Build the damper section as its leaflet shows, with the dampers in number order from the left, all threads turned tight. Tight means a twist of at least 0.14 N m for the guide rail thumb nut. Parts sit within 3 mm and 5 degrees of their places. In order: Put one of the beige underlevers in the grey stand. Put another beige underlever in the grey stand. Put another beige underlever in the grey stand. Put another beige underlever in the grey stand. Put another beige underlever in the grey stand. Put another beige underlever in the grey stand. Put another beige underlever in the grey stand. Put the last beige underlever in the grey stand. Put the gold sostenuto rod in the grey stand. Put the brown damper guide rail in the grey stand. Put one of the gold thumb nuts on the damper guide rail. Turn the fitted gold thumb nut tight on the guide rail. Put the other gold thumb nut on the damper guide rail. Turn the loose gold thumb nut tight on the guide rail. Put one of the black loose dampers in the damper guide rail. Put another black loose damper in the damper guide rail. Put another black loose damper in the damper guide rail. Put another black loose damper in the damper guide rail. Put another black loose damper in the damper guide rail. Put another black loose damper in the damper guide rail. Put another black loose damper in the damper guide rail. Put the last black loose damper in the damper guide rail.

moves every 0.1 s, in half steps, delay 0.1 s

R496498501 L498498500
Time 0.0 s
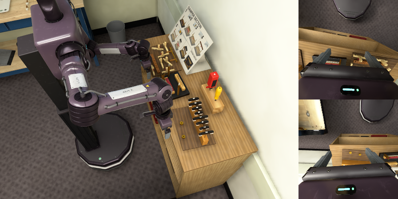C557 R503737369500600500465500594110e439642341 L480774488500600500465500594110e393736507

L500498502
L507494503501506496500
L519486505506514489500
L536478505511522482500
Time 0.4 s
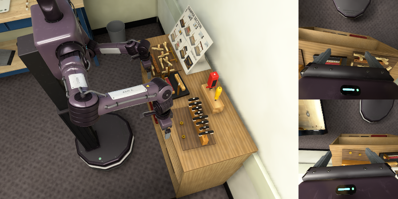C557 R503737369500600500465500594110e439642341 L482773489502600501468500595110e394736508

L550468507514530475500
L560458507517538470500
L567448501522546467500
L573442496528556464500
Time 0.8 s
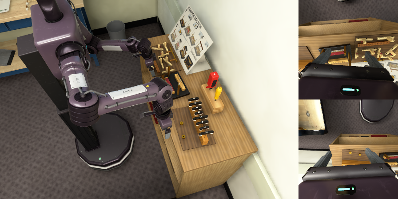C557 R503737369500600500465500594110e439642341 L494765490523597510493491599110e398735514

L573436490531564461500
L570434485538570462500
L563436480544576465500
L551444478547580469500e542452571
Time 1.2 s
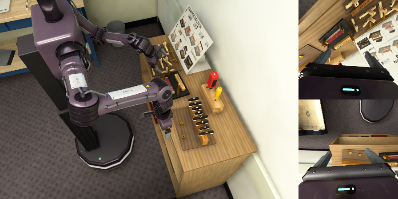C557 R503737369500600500465500594110e439642341 L513750486559580514540456580110e410726532

L537456479552582474500e536446573
L523472483557584479500e535434575
L507490497561584487500e531424578
L493510516562582494500e525420577
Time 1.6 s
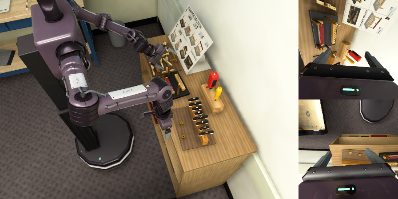C557 R503737369500600500465500594110e439642341 L519744483576565501564425518110e418712549

L481528538564580502500e514416573
L468540565563574508500e505412568
L454544590558568517500e496408566
L444546612555560524500e488410557
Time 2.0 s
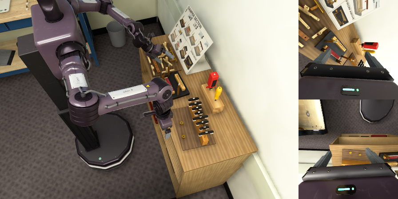C557 R503737369500600500465500594110e439642341 L514751493571570492559434453110e419697561

L433542629550552529500e481412550
L422536639543544535500e474416546
L413526643535538536500e467422539
L406516640527532538500e462428534
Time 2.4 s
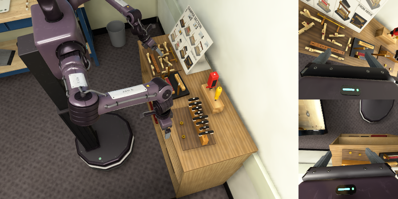C557 R503737369500600500465500594110e439642341 L496760526547588498542475413110e411673576

L402506628522524539500e462440527
L400498615515518536500e461446522
L402494598508514533500e461454518
L407492581504510530500e466462513
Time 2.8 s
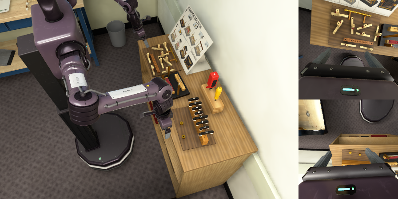C557 R503737369500600500465500594110e439642341 L477761549525597503533495406110e403664581

L415490565501508526500e467472510
L426488551498506523500e473478507
L440490538497504519500e482482503
L454492525497502515500e488486502
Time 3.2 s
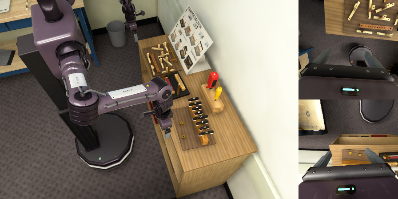C557 R503737369500600500465500594110e439642341 L460759562506600502527500404110e394657584

L466494515498500509500e490490502
L481496508499500504500e496496501
L491498504
hold
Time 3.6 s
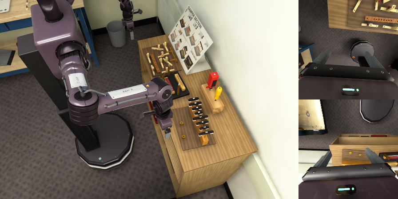C557 R503737369500600500465500594110e439642341 L454758565500600500526500404110e390655585

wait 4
L496498501
hold
hold
hold
R496502501 L498504500
R496516501e504520499 L496516501e506518499
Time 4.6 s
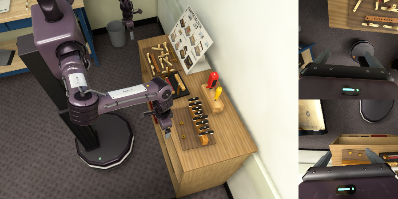C557 R503737369500600500465500594110e439642341 L454758565500600500526500404110e390655585

R496532499e504536499 L496534501e506534499
R496544499e504546499 L498546500e508542499
R496544501e504546501 L498546500e508542499
R496544501e504546501 L498544500e506544499
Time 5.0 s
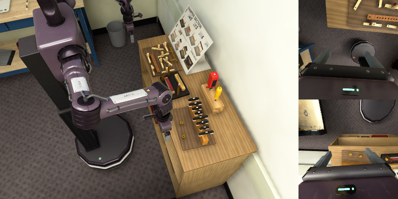C557 R503746369500600500465500594110e439651341 L454768565500600500526500404110e391663585

R496540499e502544500 L498538500e504542499
R496532499e502540500 L496532501e504538499
R494518501e500530502 L498518500e502530500
L498506500
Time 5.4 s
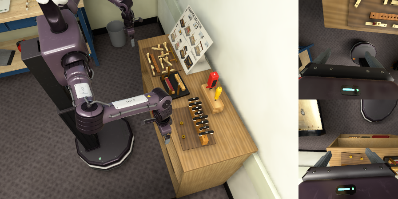C557 R503753369500600500465500594110e439658341 L454774565500600500526500404110e391670585

hold
R498496498
hold
hold
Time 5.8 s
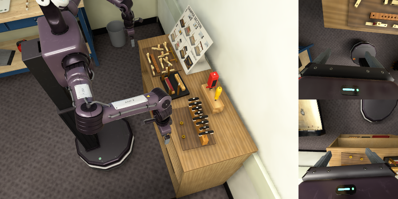C557 R503753369500600500465500594110e439659341 L454775565500600500527500404110e390672585

B503499499
B512495494
R498500500 B523490489
B533485484
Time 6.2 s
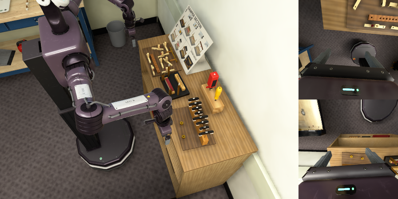C557 R504752367500600500466500594110e441659340 L457774564501600500525500403110e394672585

B539482481
B540481481
B537483483
B530486486
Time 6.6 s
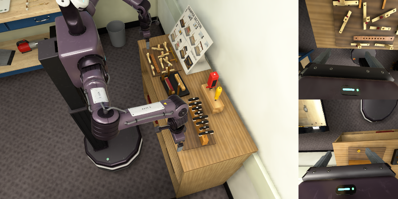C557 R520754358499600500472500596110e452659336 L484775558500600500520500402110e419672582

B520491490
hold
hold
hold
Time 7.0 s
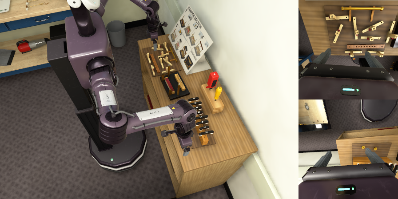C557 R525754354500600500474500597110e458658332 L494775554500600500517500402110e432672580

hold
hold
hold
hold
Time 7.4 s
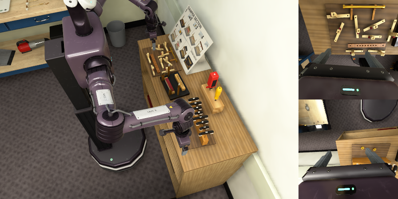C557 R524753355500600500474500597110e458659333 L493775555500600500518500402110e432672580

hold
hold
L494498501
L500500500500502500460
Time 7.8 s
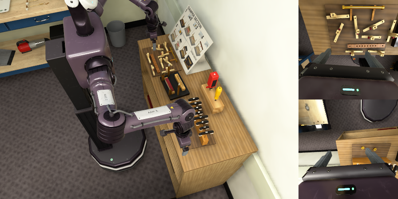C557 R524753355500600500474500597110e458659333 L493775555500600500518500402110e432672580

L508504499500508500460
L515506495500520500460e519510494
L521508492500544500500e527514491
L523510492500566500500
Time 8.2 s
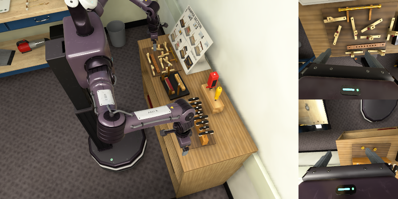C557 R525753355500600500474500597110e458659333 L496776554500600500505500400102e434672579

L527510491500580498460
L528512489500586500460
L530512488500590500464e539506480
L531512490500588500500
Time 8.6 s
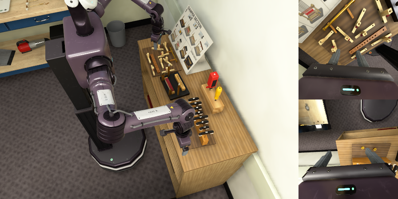C557 R525753355500600500474500597110e458659333 L502778551500600500446500416044e441673576

L527512491500576498500
L523512492500560498500
L517518495500536500500
L515522495
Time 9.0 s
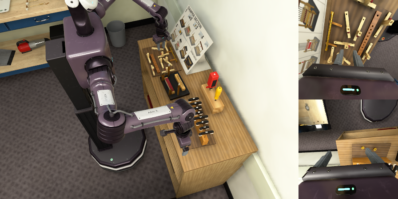C557 R525753355500600500474500597110e458659333 L509782549500600500411500454030e448673572

L507520497500502500500
L502512500
hold
L496500501
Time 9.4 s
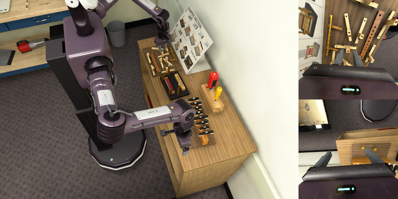C557 R525754355500600500474500597110e458659333 L511786548500600500410500457030e451675570

hold
hold
L498510500
L498520500
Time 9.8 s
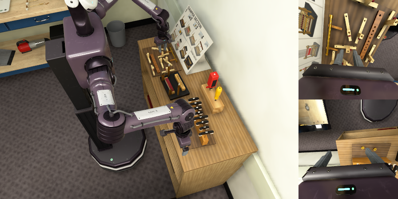C557 R525753355500600500474500597110e458659333 L511786548500600500410500457030e452676570

L498524502
L498524502
L496518501e502524502
L496510501498500498470e496520503
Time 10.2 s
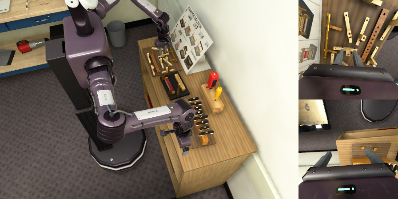C557 R525753355500600500474500597110e458659333 L511791548500600500410500457030e453678569

Le498510502
L498500500500500500500
hold
hold
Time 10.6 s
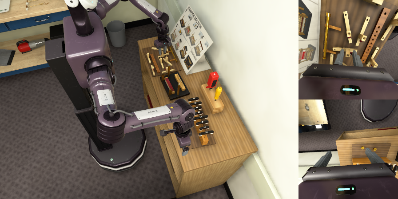C557 R525753355500600500474500597110e458659333 L511792548500600499410500457020e452681570

hold
L498496502
L498484502
L498466498
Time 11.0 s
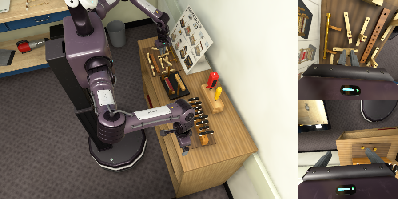C557 R525753355500600500474500597110e458659333 L511792548500600500410500457013e452681570

L498436488
L503412471
L510408443500502500500
L515418416500504500500
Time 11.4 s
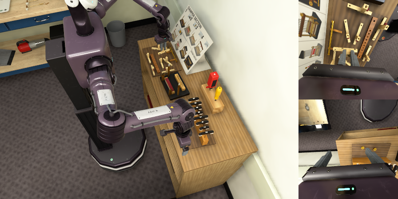C557 R524753355500600500474500597110e458659333 L512774541501600499410500457013e451673570

L519432395500508502500
L521446386500508502500
L523450384500508500500e557474436
L521452384500508500500e553456425
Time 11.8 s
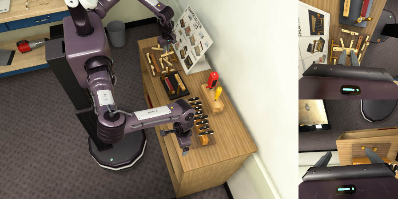C557 R525754354500600500474500597110e458659333 L517761517500600500407500463013e462667559

L519454384500508500500e551460417
L520464388498508498500e548480418
L517502407498504498500
L511546431
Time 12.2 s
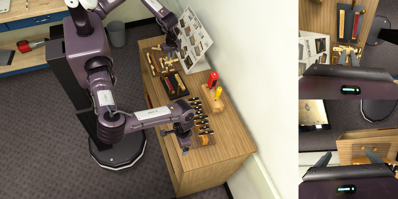C557 R525754354500600500474500597110e458659333 L522754494500600500406500467013e470661546

L505582462
L502596489
L498580500
L496554503
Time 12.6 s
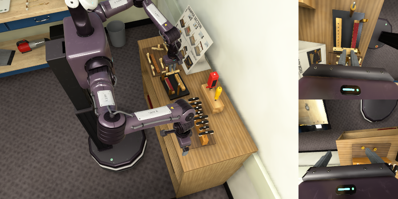C557 R525754355500600500474500597110e458659333 L523772487499600500406499467013e476670537

L494530503e505528493
L494516501e503520495
Le503508493
L498500502
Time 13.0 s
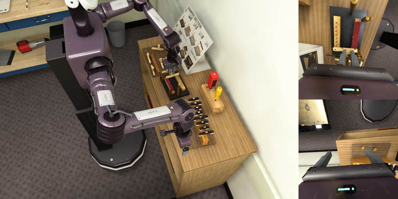C557 R525753354500600500474500597110e458659333 L523778487500600499406500467013e477676536

hold
hold
hold
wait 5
L497500505
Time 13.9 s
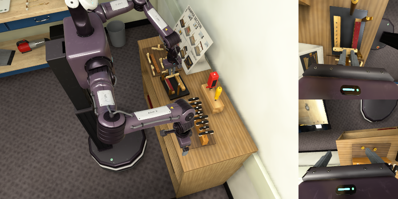C557 R525753355500600500474500597110e458659333 L523778487500600499406500467013e477676536

L495502507
L495506505
L496510503
L496510503502500500500
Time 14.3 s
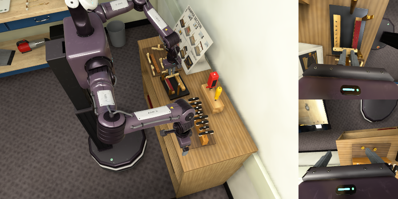C557 R525753355500600500474500597110e458659333 L523780488500600499406500467013e477676537

L496510501
L498510500
L498510502
L498508500
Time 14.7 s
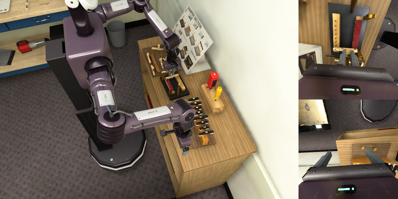C557 R525753355500600500474500597110e458659333 L523782488500600500406500467013e477678536

L498508500
hold
L498498500
hold
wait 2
